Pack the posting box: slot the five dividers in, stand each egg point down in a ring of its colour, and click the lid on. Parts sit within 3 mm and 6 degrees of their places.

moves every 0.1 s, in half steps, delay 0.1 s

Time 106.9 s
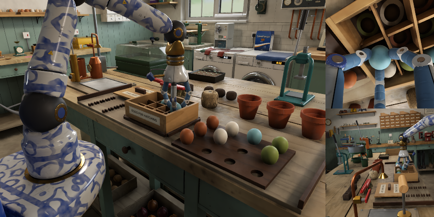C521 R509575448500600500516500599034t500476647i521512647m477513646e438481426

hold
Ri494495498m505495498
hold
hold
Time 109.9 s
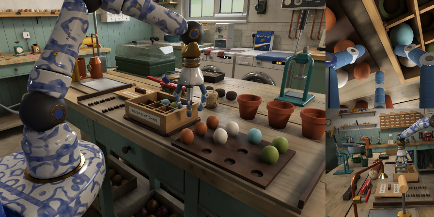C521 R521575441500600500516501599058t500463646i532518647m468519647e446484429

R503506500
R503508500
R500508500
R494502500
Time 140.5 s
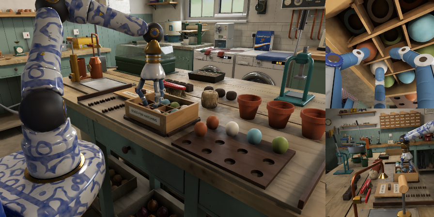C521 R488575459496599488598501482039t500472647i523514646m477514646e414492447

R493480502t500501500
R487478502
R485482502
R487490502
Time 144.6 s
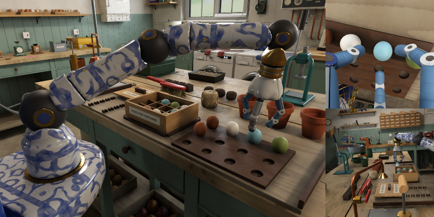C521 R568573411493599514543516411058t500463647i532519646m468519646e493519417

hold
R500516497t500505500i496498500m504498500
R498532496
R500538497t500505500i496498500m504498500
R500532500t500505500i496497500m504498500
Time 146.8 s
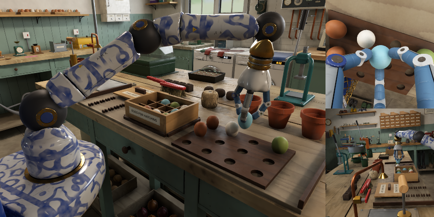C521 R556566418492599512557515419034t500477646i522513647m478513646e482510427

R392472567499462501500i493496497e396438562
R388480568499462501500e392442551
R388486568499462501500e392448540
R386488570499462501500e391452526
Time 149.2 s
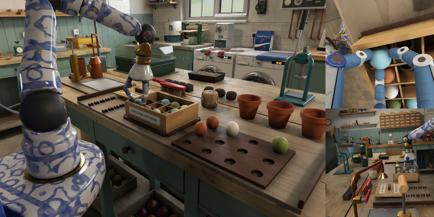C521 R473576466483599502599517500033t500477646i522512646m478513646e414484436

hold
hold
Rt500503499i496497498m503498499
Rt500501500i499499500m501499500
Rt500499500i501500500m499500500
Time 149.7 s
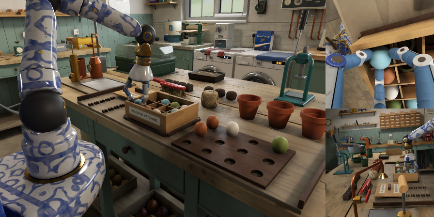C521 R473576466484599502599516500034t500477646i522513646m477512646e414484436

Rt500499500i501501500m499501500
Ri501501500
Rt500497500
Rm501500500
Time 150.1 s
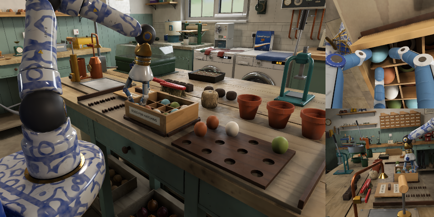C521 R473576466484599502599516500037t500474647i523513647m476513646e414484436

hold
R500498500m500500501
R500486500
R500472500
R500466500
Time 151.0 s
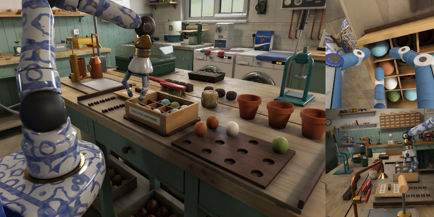C521 R473569466484599502599516500038t500473646i523514647m476513647e413482432

hold
hold
R475508483500510497500t500497500i502501500m498502500e474494484
R451516467500520494500t500492500i507504500m493504500e450490466
R443520459498524493500t500491500i508505500m492505499
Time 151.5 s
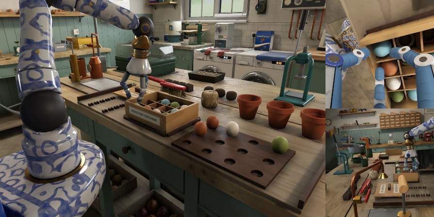C521 R468571462486599503599515493043t500470647i525515647m475515647e408481429

R451520464497522495500
R469518478499514499500m489503502
R487504491m496501501
Rm499500500
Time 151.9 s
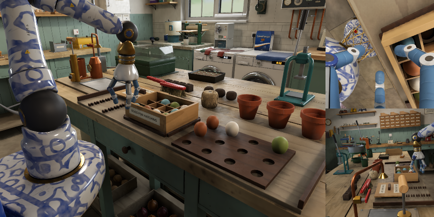C521 R462574457488599504598512482058t500464647i531519647m467519647e401481425

hold
Rm501500500
R501504499
R500506497
R499508499
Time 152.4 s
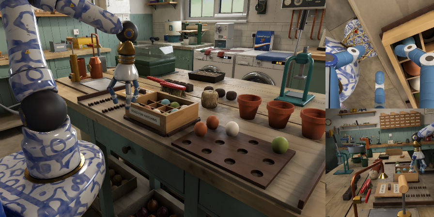C521 R462574457488599503598513482057t500464647i532519647m468519646e401481425

R500508500
R506502503
R510496504
R514496505i502501501
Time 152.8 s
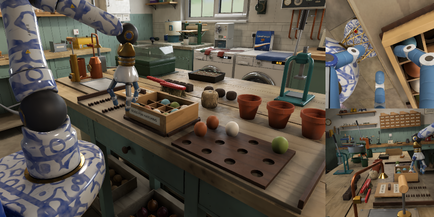C521 R462575457488599503598512482056t500464647i530518646m468519647e402481425

R514496505
R514496505
R513498504i503502500
R506500503
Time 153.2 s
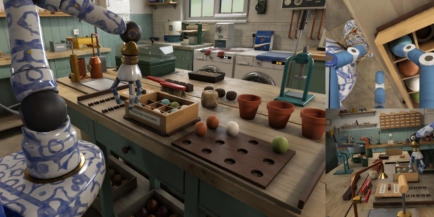C521 R465574458488599503598513482056t500464647i531517646m468519647e404481427

R500500500
R496498499i502502501
R497494500
R502486504
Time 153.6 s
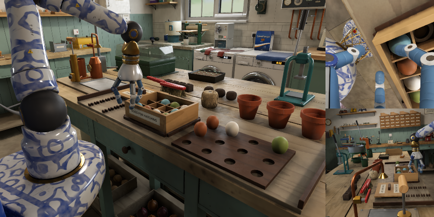C521 R465574458488599504598512482058t500464647i533519647m468519647e404481426

R506480505i499499500
R511478512
R514482518
R511490515
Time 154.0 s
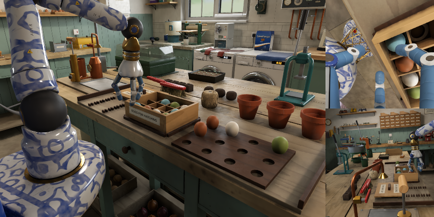C521 R466570460488599503598512482058t500464647i533519647m468519647e405481427

hold
hold
hold
hold
R490504529505490494500
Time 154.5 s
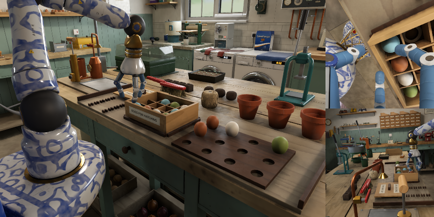C521 R467569462488599503598512482058t500464647i532519647m468519647e405481428

R482510556511480488500
R478518566513476485500
R482520559512478487500
R489516536509488492500
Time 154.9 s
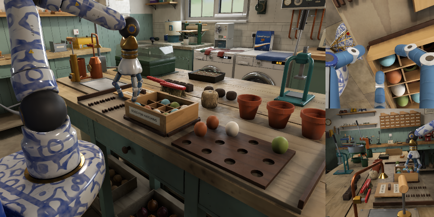C521 R464572472495599509600505496058t500464647i532518647m468519647e402482428

R495510512
R499508499
R501508499500500500500
R507504498
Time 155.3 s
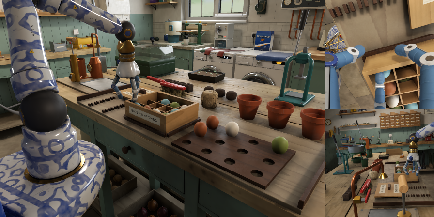C521 R463574475497599512600503499058t500464647i532518647m468519646e402482428

R511500494
R512498492
R511496494m498501501
R512498495m497502501
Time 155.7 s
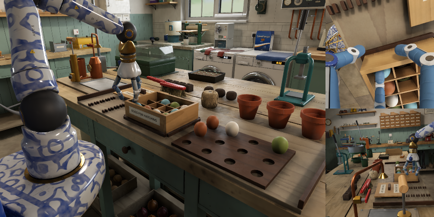C521 R465574474497599512600503500056t500464647i532518647m471517646e403482428

R511498497m497502501
R504500498m496502501
R497502500
R496498502
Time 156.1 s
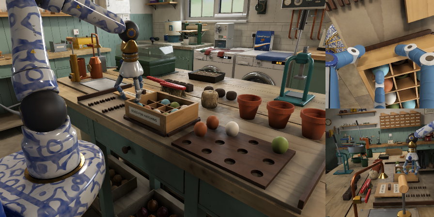C521 R466574474497599512600503499057t500464647i532518647m469518646e404482428

R497494500
R500486497
R504480493m501500500
R509478487e500496492
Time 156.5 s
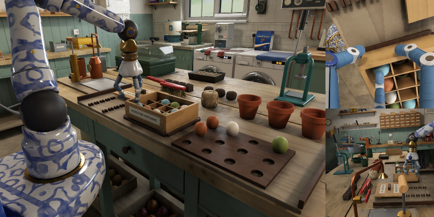C521 R466572474497599512600503500059t500464647i532518647m467519647e404481426

R513482479m502499500
R508490485
hold
hold
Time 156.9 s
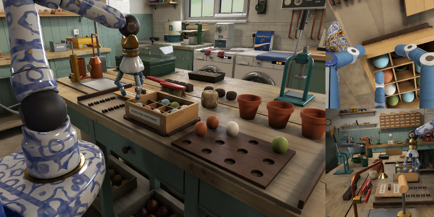C521 R468569471497599512600503500058t500464647i532518647m468518647e404480425

R522498482501496499500
R547498462503494497500
R573498439503492497500
R588498429504488496500
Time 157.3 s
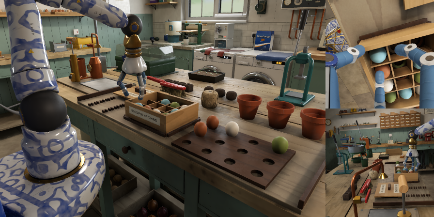C521 R474569466497599513600502503058t500464647i532518647m468518647e410478422

R595498424505486494500
R596498422507486493500
R596500422505486491500e562496491
R596500420505486491500e560504508
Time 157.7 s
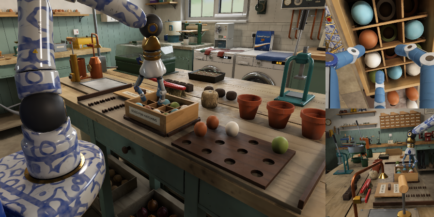C521 R494568450500598518599498512058t500464647i532518647m468518647e424475418

R596502422505486491500e565512518
R596504422504486493500e572518522
R596508420504486493500e580524521
R591514423505486491500e583526515
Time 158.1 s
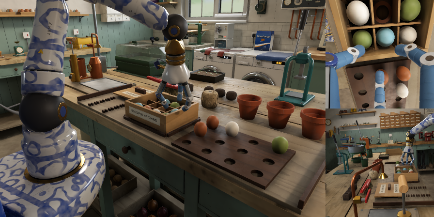C521 R514569435503597522597492523058t500464647i532518647m468518647e440479422

R572520438504490493500
R549522458503494494500
R524516479
hold
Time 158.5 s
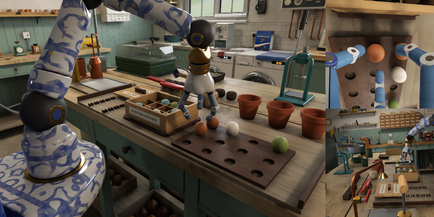C521 R528573424505597525595487529058t500464647i532518647m468518647e451483423

hold
hold
R499516501t500503500i497499500m503498500
R496534502t500505500i495497500m505497500
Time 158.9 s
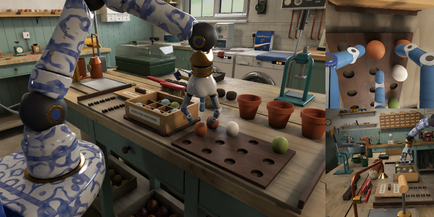C521 R528573423506597525595487529057t500464647i532518647m469518647e451484423

R496540502t500505500m505497500
R497532500t500505500i495497500m505497500
R499520499t500505500i495497500m505497500
Rt500505500i495497500m505497500
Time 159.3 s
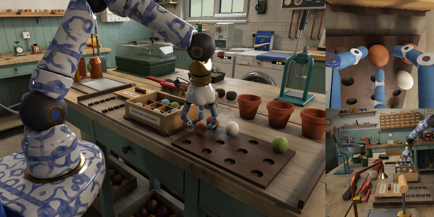C521 R528581424506597525595487529044t500470646i527515647m474515647e454485425

Rt500505500i495497500m501499500
Rt500505500i495497500
Rt500505500i495497500m500500499
Rt500505500i495497500
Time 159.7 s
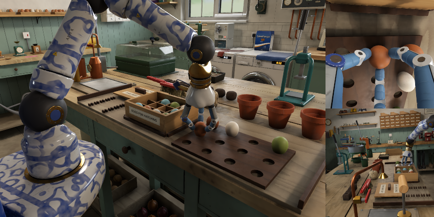C521 R528581424506597525595487529035t500476647i521512647m476514647e454485425

Rt500502499i496498498m505497498
Rt500504498i493496496m509495497
Rt500503498i495497497m508496498
Rm506497499
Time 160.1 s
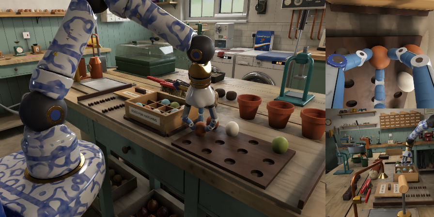C521 R528581424506597525595487529032t500477647i520511647m477513647e454485425

R500494500m506497498
R500472503
R498446509
R482422532501496501500e457478488
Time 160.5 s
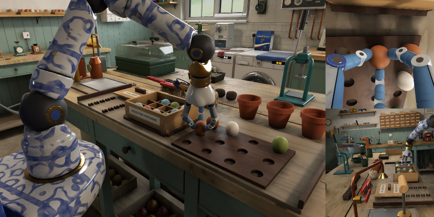C521 R528577424506597525595487529032t500477646i520511647m477513647e451483423

R464414559501492501500
R445428588499488501500t500504499i494497498m506496498
R436454604499488501500t500505498i493497497m507496497
R430476614501488501500i493496497
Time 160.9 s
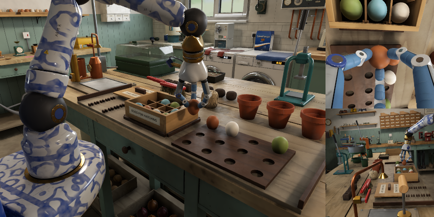C521 R519562438504597525593488535032t500477646i520511647m477513647e438478420

R428490616501490501500e453492498
R428500616501490501500e461498511
R428506616501490501500m507496498e467504519
R428516613503488503500
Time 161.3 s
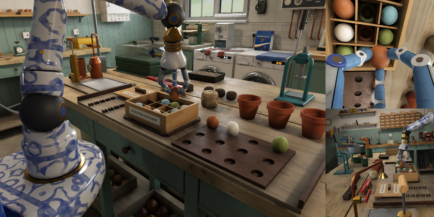C521 R504560461501597525590488541032t500477646i520511647m477513646e429477421

R431526607503488503500
R449540581501492501500
R469544550501496501500
R488530522
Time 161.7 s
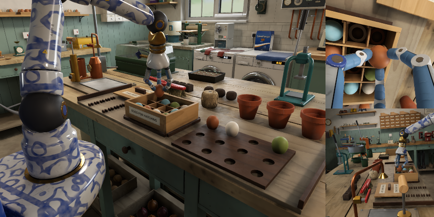C521 R491567481499597525587489547032t500477646i520511647m477513647e425480428

R497512506
hold
hold
R499514501497498497500
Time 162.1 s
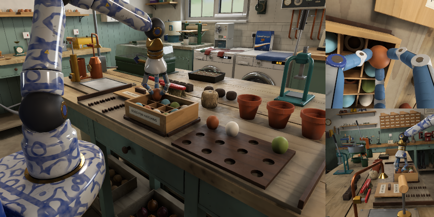C521 R490570482498596526587489547032t500477646i520511647m477513647e426480429

R497528503491498495500
R497532503
R499524501
R500512497
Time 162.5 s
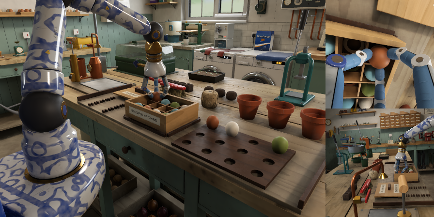C521 R490575483500597522587489549032t500477646i520511647m477513647e425482433

hold
R500500500
hold
Rt500504498i494498498m505496498
R500500500499500501500t500501499i498499499m502499499
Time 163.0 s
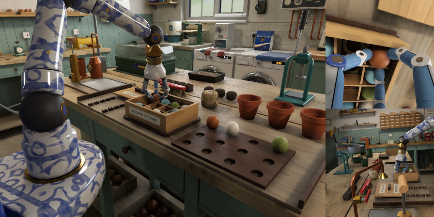C521 R490576483500597522587489548032t500477646i520511647m477513647e425482433

Rt500499500i501500500m500501500
Rt500499500i501501500m499501500
Rt500498500i502501500m498501500
Rm498501500
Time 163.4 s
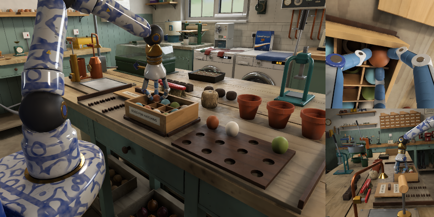C521 R490576483500598522587489549034t500476646i521511647m477514647e425482433

Rm498501500
Rm498501500
R500498500
R500486500i501501500m498501501
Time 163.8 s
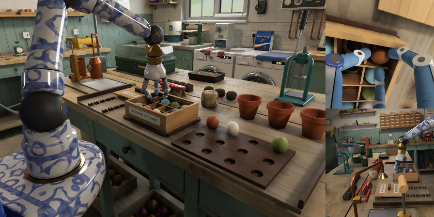C521 R490576483500598522587489549037t500474646i522512647m475515646e425482433

R500472500m501500500e490496493
R500466500t500499500i501501500m502499500
R500468503i501501500
R500480500
